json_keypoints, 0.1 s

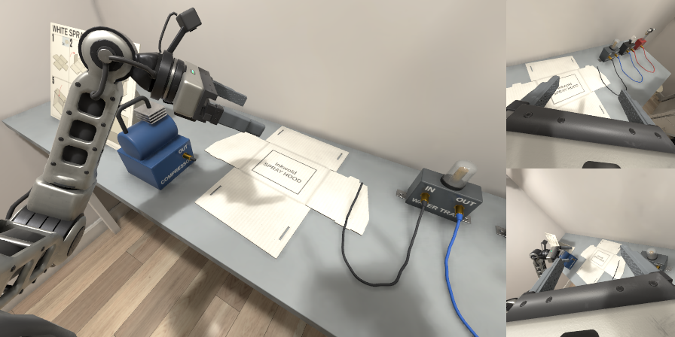R 346 -226 419, 73 60 -33, 51 -79 -34, 105. L 456 146 236, 42 -75 -51, -84 -54 10, 110. Base. Head 18 45. Camera 118 25 451, 68 22 -70, 31 -95 0
{"right": {"points": [258.3, -299.0, 458.5, 313.8, -176.9, 440.4, 377.3, -276.0, 398.2]}, "left": {"points": [405.2, 236.0, 297.6, 401.4, 111.2, 242.7, 510.1, 181.2, 229.6]}, "base": [0.0, 0.0, 0.000], "head": [0.313, 0.777]}

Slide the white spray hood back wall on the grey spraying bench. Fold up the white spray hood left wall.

{"right": {"points": [283.1, -266.3, 430.9, 344.1, -148.6, 404.0, 397.9, -252.8, 360.6]}, "left": {"points": [435.0, 240.5, 284.0, 437.8, 121.2, 217.8, 538.0, 202.6, 202.9]}}
